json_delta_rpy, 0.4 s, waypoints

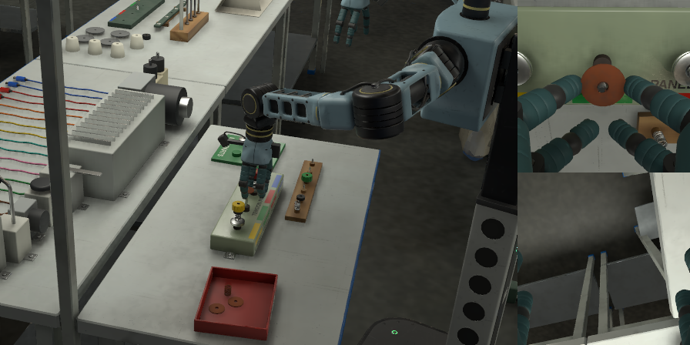R 426 -204 285, 0 0 -100, 0 100 0, 112, tips 19 -66 131, 19 66 131, -19 66 131, -19 -66 131. L 375 436 97, 0 0 -100, 26 -96 0, 27, tips 18 21 131, 19 -22 131, -19 -11 128, -19 12 128. Base. Camera -331 1830 981, 40 -79 -47, -88 -48 6

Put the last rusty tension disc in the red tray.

{"right": {"position": {"x": -0.1, "y": 0.0, "z": 0.1}, "rotation": {"roll": 0.1, "pitch": -0.1, "yaw": 0.0}}, "left": {"position": {"x": -9.5, "y": 17.6, "z": 50.0}, "rotation": {"roll": 0.0, "pitch": 0.0, "yaw": 21.2}, "grip": 0.11, "thumb": {"thumb_x": 0.0, "thumb_y": -4.5, "thumb_z": -1.8}, "index": {"index_x": 0.0, "index_y": 10.7, "index_z": -2.9}, "middle": {"middle_x": 0.0, "middle_y": -0.5, "middle_z": -0.2}, "ring": {"ring_x": 0.0, "ring_y": 0.5, "ring_z": -0.2}}, "base": {"forward": 0.0, "left": -0.1, "turn_left": 0.0}}
